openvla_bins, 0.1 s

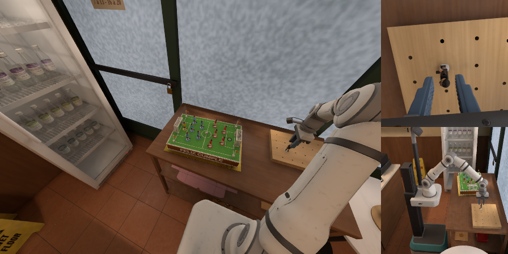R 576 92 716, 0 69 73, 35 -68 64, 29. Base. Camera 679, 0 -69 -72

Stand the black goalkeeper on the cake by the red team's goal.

128 133 133 128 128 128 68 128 128 128
